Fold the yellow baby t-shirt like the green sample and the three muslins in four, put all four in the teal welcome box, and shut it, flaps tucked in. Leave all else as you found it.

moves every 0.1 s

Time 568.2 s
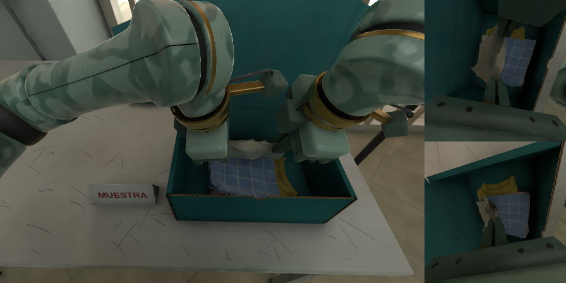C550 R529572306483595527498527404003e609517281 L503572306521594526499527404003e426548302 E500550

R500515487492500500500 L499515488492500500500
R500514488492499500500 L500514488492500500500e500514497
R499513489493499500500 L500513488493500500500
R500511489494500500500 L500511489494500500500
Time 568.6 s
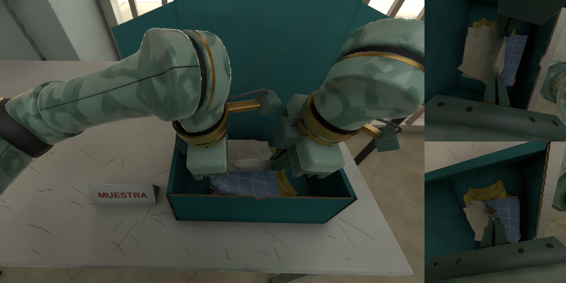C550 R529579301483597516498516401003e609521283 L503579301521597515498516401003e426554301 E500550

R500509489494500500500 L499509489494500500500
R500508490494500500500 L500508490495501500500
R500506492496500500500 L500506492496501500500
R500503494497500500500 L500503495497500500500
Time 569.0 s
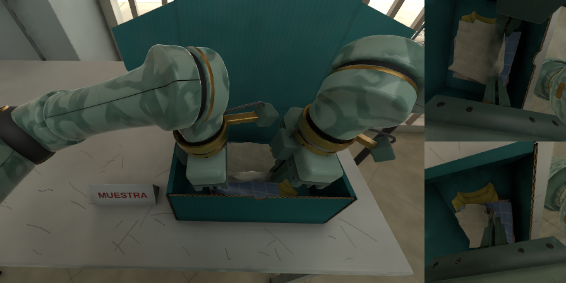C550 R529583297483598509498508400003e609523283 L503583297521597508498509400003e425556300 E500550

L500501497
hold
hold
R500500498 L500499499
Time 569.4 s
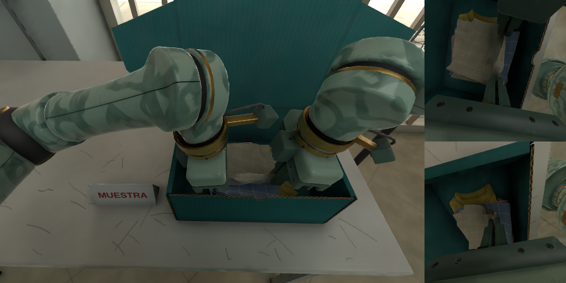C550 R529583296483598507498507400003e609524283 L503583297521597507498507400003e425557300 E500550

R500500496 L500499498
R500500495
R500499495500500500511 L499500497500500500510
R499499496 L499500497
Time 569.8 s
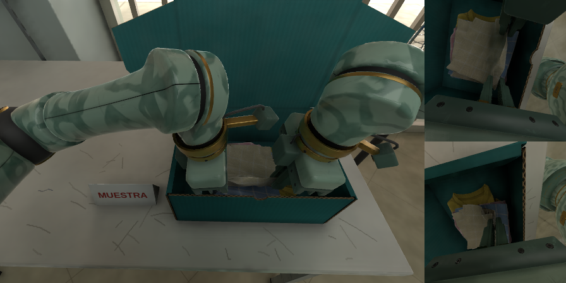C550 R529583294483598507498507400014e609524283 L503583296521597507498507400013e425556300 E500550

R499499496500500500520 L500499497500500500512
R500500496499500500500 L500499496499500501500
R500499496498500501500 L500499494497500501500
R500498494496501501500 L500498493495500500500
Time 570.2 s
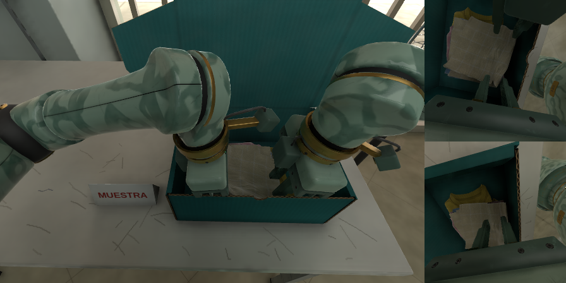C550 R529583293482598505498505400025e610524283 L503583294520598504498504400024e425555301 E500550

R500496493495501500500 L500495492494500500500
R501489495 L499489494
R501481498499500500500 L499482497e501487503
R502474499 L498474499
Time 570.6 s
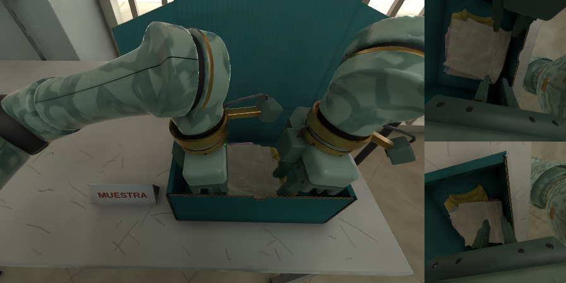C550 R529577291482598501497501400025e610522282 L503577292521598499498500400024e425552302 E500550

R503470500500499500500 L497470500500500500503
R504472500500496499500 L495472500500500501500
R506476499500493498503e500484494 L493476500
R511479500500490498500e505486491 L487479501500500502500
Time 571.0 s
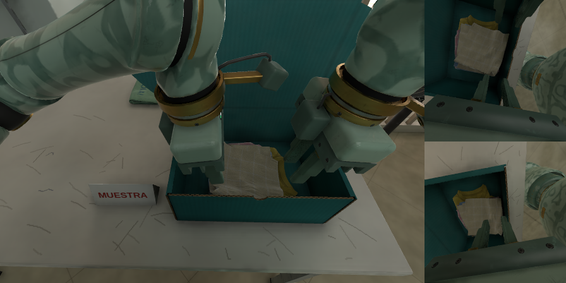C550 R531565291484599500505501400028e611516280 L500565292520598500498500400027e424540303 E500550

R517482501500487497500e509490487 L480482502500500502500
R523484502500486497500 L472483502500500502500
R528485503501486497500 L466484503500500503503e471486491
R533486503501486496500 L461486504500500503500e467490488
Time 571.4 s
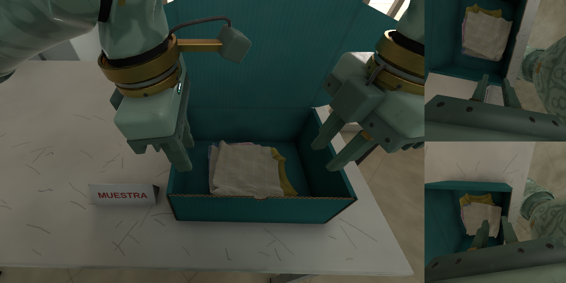C550 R542558292488599498526501403028e616513272 L487558294516599500498500400030e414533300 E500550

R535488504501486496500 L459488504500500503500e464491485
R529492504500489497500 L464492503
R521495502500493498500 L474495502499500502500
R511498501 L486498501
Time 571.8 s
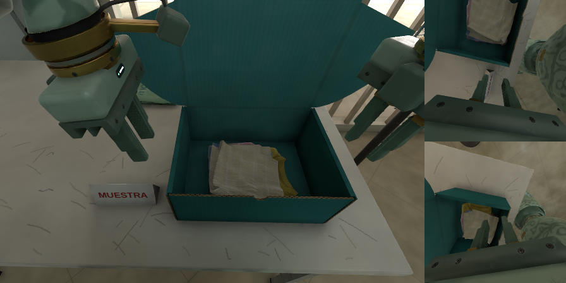C550 R553555293491600497540501408028e622512264 L473555295514599499498500400030e401530294 E500550

R504499500500499499500 L496499500500500501500
L500500500
hold
hold
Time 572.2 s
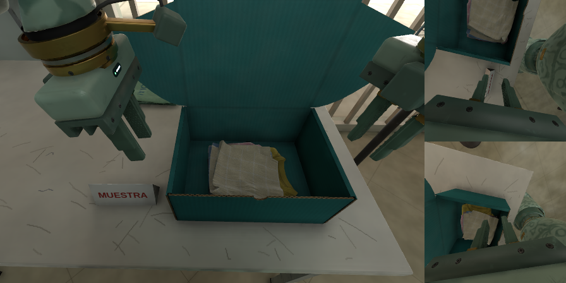C550 R554555293491600496540500408028e622512264 L473555295514599500498500400030e400530294 E500550

L503500500500496500500
L506500502500492500500
L508500503500488500500
L510500505501485499500
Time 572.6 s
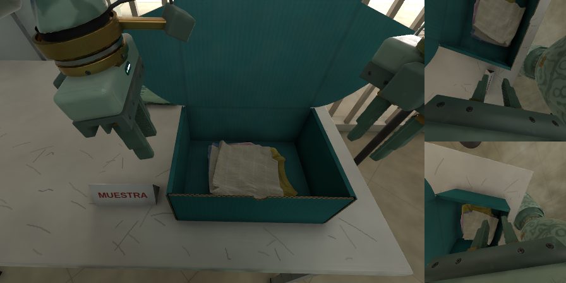C550 R554555293492600496540500408028e622512264 L476555296514599501512500401030e401528295 E500550

L512501505501484499500
L512502505501484499500
L512502506501484499500
L512502507500484499503
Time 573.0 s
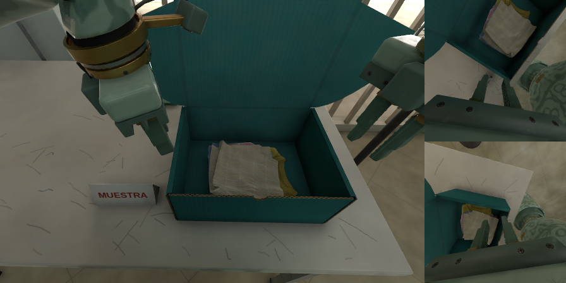C550 R554555293492600496540500408028e622512264 L481556299514599506536500407030e405525296 E500550

L512503507500484499500
L512503507501484499500
L512503507501484499500
L512503507501484499500
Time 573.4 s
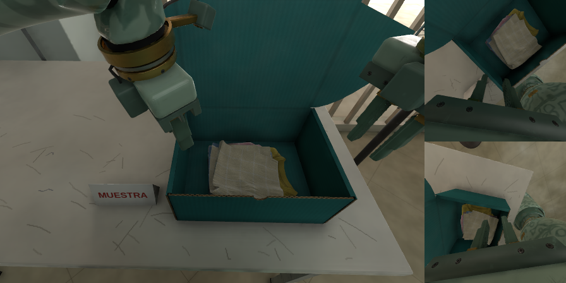C550 R554555293492600496540500408028e622512264 L487558303513599510558500418033e409523297 E500550

L512504507501484499500
L512504508501484499500
L513504510501485499500e515500505
L515505511501485499500
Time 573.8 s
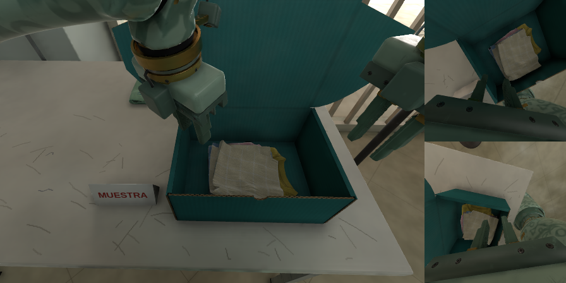C550 R554555293492600497540500408028e622512264 L492560307511599513576500435033e415520299 E500550

L516507512501484499500
L517508513501484499500
L517509513501484499500
L516509513502484499500
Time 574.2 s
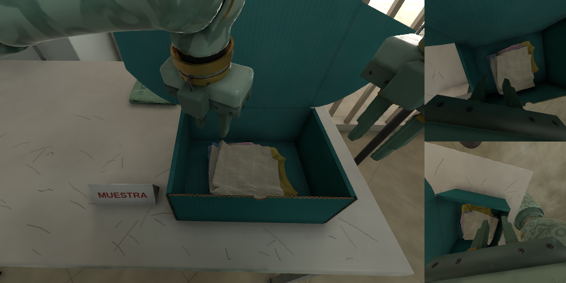C550 R554555293492600497540500408028e622512264 L500564313508598517589500455033e423520301 E500550

L513510512502484499500
L510510510501484499500
L507510507501486499500
L504510505501489500500
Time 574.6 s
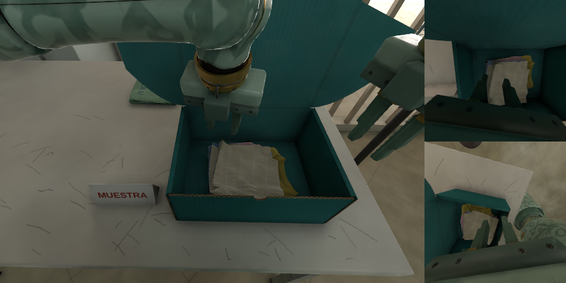C550 R554555293492600496540500408028e622512264 L504568317504598520597500477033e429519302 E500550

L502511502501493500500
L501511501
L500512500e498512502
L499511500e499513502
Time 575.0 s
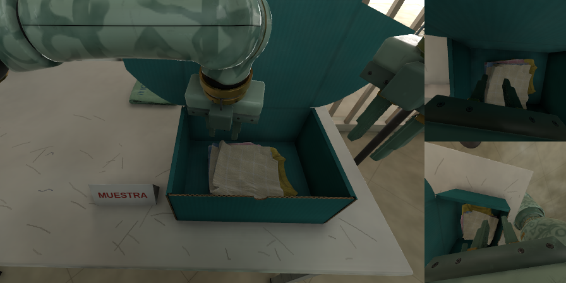C550 R554555293491600496540500408028e622512264 L504574318504598520598500481033e430522302 E500550

L499509500
L500507500
hold
hold
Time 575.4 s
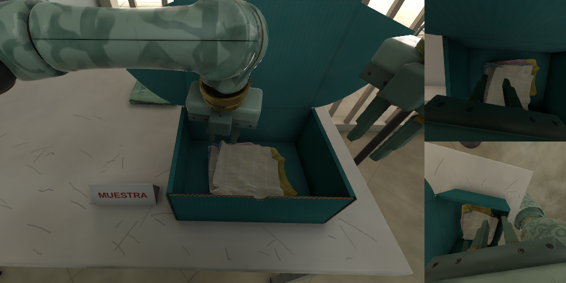C550 R554555293492600496540500408028e622512264 L504577318503598520598501481033e430525303 E500550

hold
L500502500
L501506500
L501509499
L501510499500500499500
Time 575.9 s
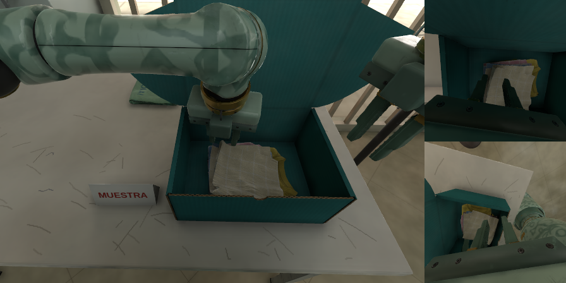C550 R554555293491600496540500408028e622512264 L504579318503598520598501481033e431527303 E500550

L502510499
L501509499
L501509500
L501508500
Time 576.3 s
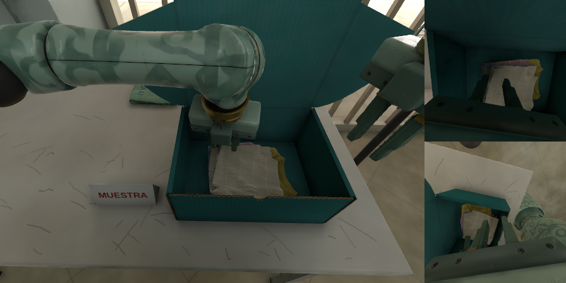C550 R554555293491600496540500408028e622512264 L505583318504598520598500481033e431530303 E500550

L500507499
L500507499
L500506499
L500505499
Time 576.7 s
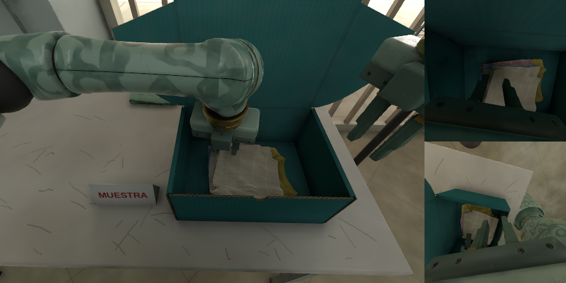C550 R554555293492600496540500408028e622512264 L505587318504598520598500481033e431532304 E500550

L500504500
L500502500
hold
L500500499
hold
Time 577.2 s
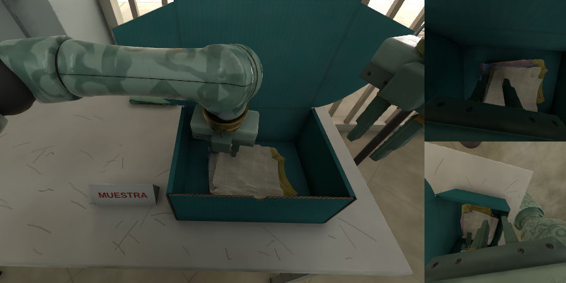C550 R554555293491600496540500408028e622512264 L505588318504598520598500481033e431533304 E500550

hold
L498499500500500500492
L496499500500500500485
L496499500
L496500500500500500493
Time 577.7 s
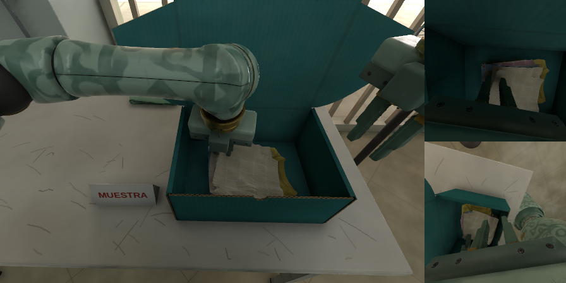C550 R554555293491600496540500408028e622512264 L504588318504598520598500481018e430533304 E500550

L496500501
L496499501500500500489
L496499500
L496499500
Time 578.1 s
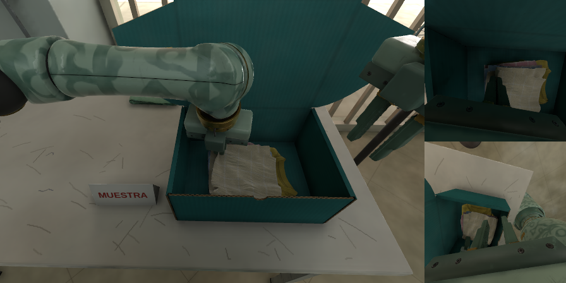C550 R554555293491600496540500408028e622512264 L502588318504598520598500480002e428533303 E500550

hold
hold
hold
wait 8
L499500500500498500500
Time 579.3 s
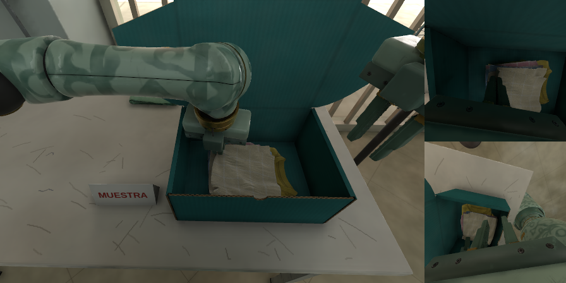C550 R554555293491600496540500408028e622512264 L502588319504598520598500481002e427533303 E500550

L498499500500496500500
L497498501500494500500
L496498501500493500500
L496499502500492500500
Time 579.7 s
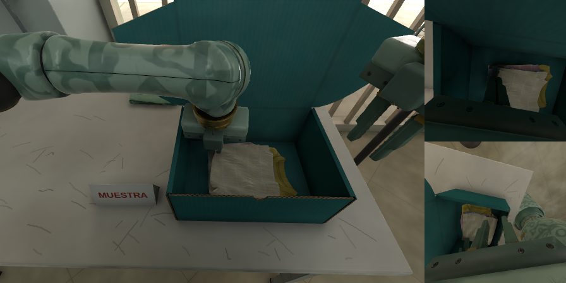C550 R554555293491600496540500408028e622512264 L500588319502598521599500490002e427531303 E500550

L497499502500493500500
L498499501500494500500
L498499500500496500500
L499499500500498500500
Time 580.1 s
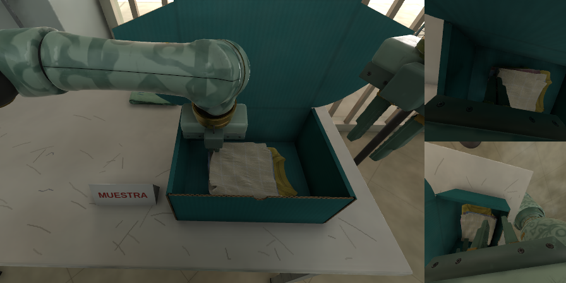C550 R554555293491600496540500408028e622512264 L500588320501598521600500498002e427530303 E500550

hold
hold
hold
L500499498500501500500
L500499497500502500500
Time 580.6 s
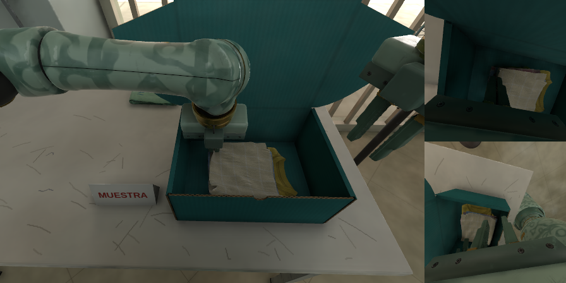C550 R554555293491600496540500408028e622512264 L500587320501598520600500497002e427530303 E500550

L500499497501503500500
L501499496500503500500
L501499495500504500500e500505501
L501499495500504500500
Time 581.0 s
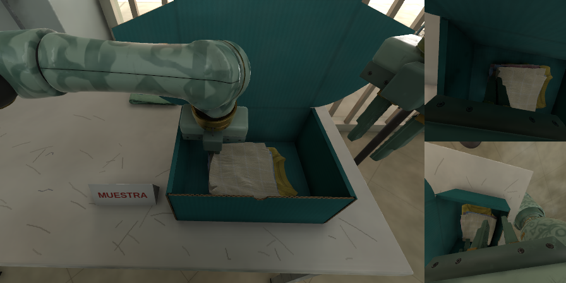C550 R554555293491600497540500408028e622512264 L500587318502598521600500491002e427530303 E500550

L501500496500504500500
L501499496500504500500
L501499496500503500500
L500500497500502500500
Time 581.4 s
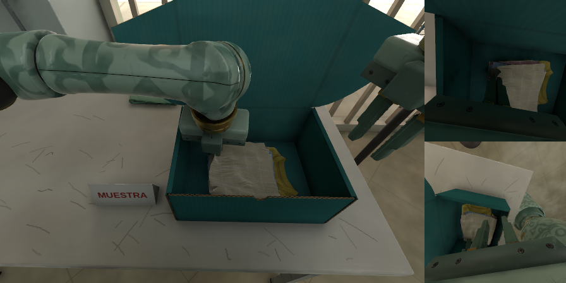C550 R554555293491600497540500408028e622512264 L500587316503598521599500487002e427531303 E500550

L500500498
hold
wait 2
L501500499500501500500
L502500499500502500500
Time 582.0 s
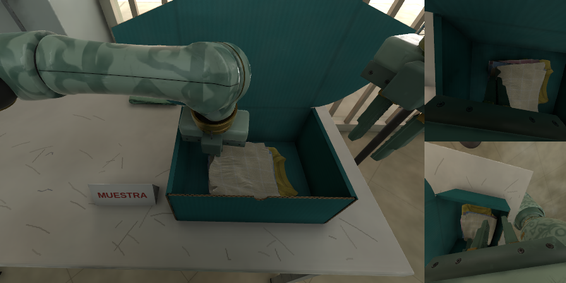C550 R554555293492600496540500408028e622512264 L501587316503598521599500485002e427531303 E500550

L503500500500503500500
L504500500500504500500
L504500499500504500500
L504499499500504500500
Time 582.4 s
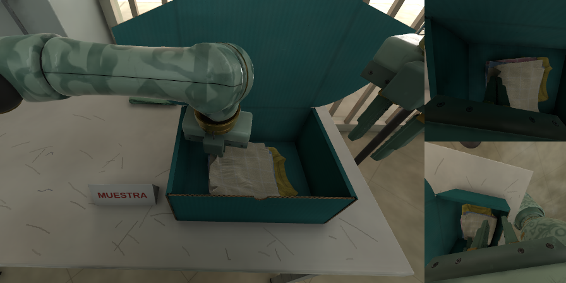C550 R554555293492600496540500408028e622512264 L502587316504598520598500480002e428532303 E500550

L504499500500504500500
L504500500500504500500
L503500499500503500500
L502500499501502500500
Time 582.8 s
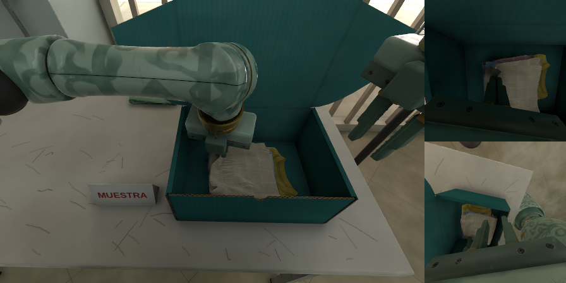C550 R554555293492600496540500408028e622512264 L504587316505598520597500475002e429533303 E500550

hold
hold
hold
L498500500499498500500
L496500500499495500500
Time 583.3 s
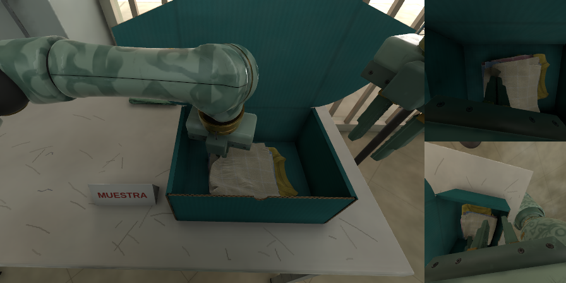C550 R554555293491600496540500408028e622512264 L504587316505598520597500475002e429533303 E500550

L494499501500493500500
L493499501500491500510
L494499501500491500504
L495499500500493500500
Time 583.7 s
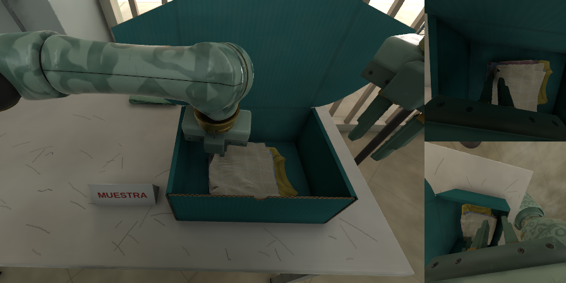C550 R554555293491600496540500408028e622512264 L501587317503598520599500487003e428531303 E500550

L496499499500496500509
L497499499500498500515
L497498500
L496498500500500500517
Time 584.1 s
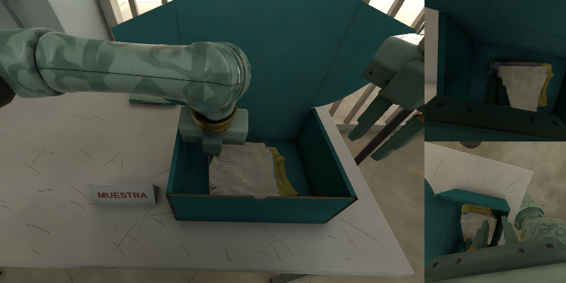C550 R554555293491600496540500408028e622512264 L500587317502598520600500491002e427530303 E500550

L495497500
L494496499
L495495499
L496493500500500500503
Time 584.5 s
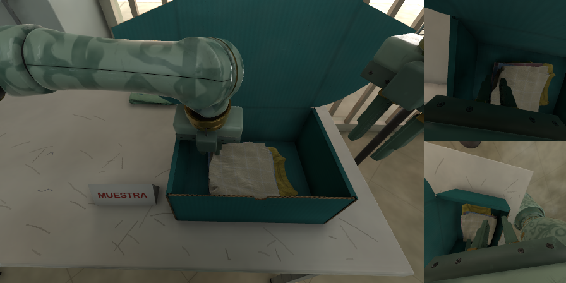C550 R554555293491600496540500408028e622512264 L497585317502598520600500491019e424529302 E500550

L497488499
L498484498
L499481498
L499479497500501501503e499488498
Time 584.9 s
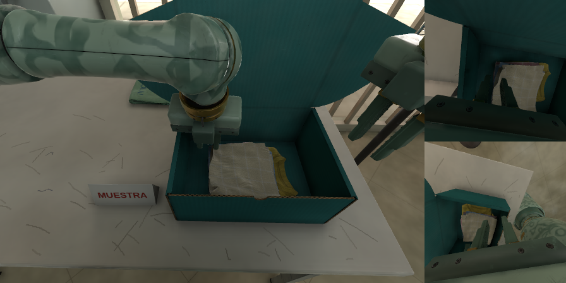C550 R554555293491600496540500408028e622512264 L496579316502598520600500491022e423524302 E500550

L497478497500506501500
L496477496500511501500
L494476496500514502500
L492475495500516502500
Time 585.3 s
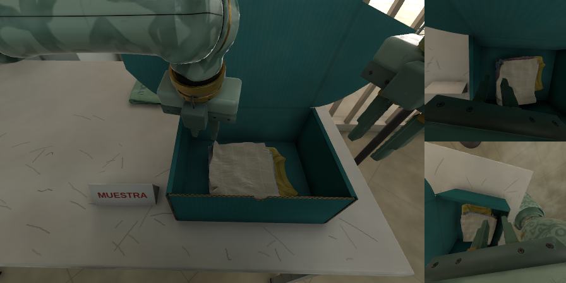C550 R554555293491600496540500408028e622512264 L495569315503598520597502477025e421519300 E500550

L491473494500516502500
L489473493500516502503
L488472493500517502500
L488473493499517502500e489492494
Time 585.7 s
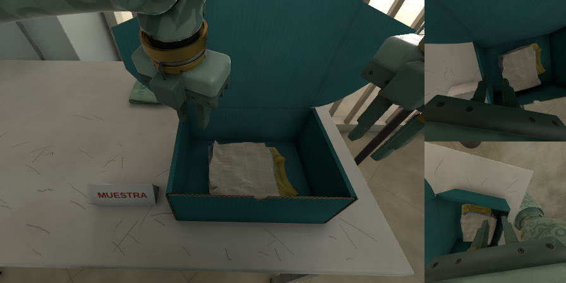C550 R554555293491600496540500408028e622512264 L490557312506598519588504453028e416514297 E500550

L487474493500516503500e490492494
L487476494500516503500
L487477495501516504500
L487478496503515505500
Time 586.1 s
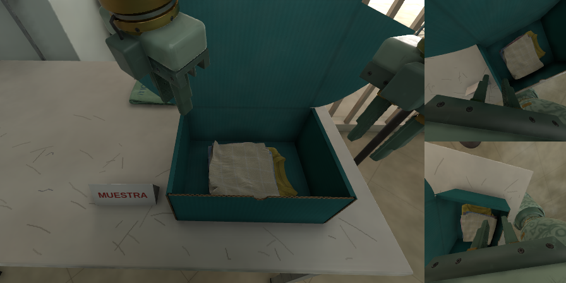C550 R554555293491600496540500408028e622512264 L484546310507598519573508432028e411511295 E500550

L487479495503515505500
L486479495503515506500
L485481496504515506500
L485481496504515506500
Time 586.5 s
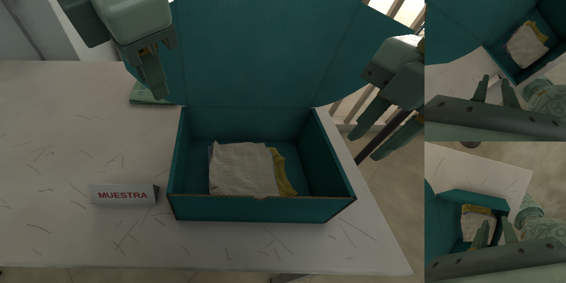C550 R554555293491600496540500408028e622512264 L478538308504597523555517418028e408506291 E500550

L484481497504515506500
L484482497503515506500e489488488
L483483497503515506500e487486485
L482483496504515505500e486488484
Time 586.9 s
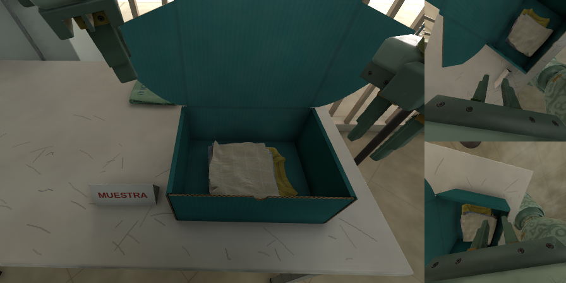C550 R554555293491600496540500408028e622512264 L471530307501596528532526409028e403501286 E500550

L482483496504515505500e485490484
L482485497504515506500e487491485
L486488498503511505500e489494488
L490492498502507503500e492496491
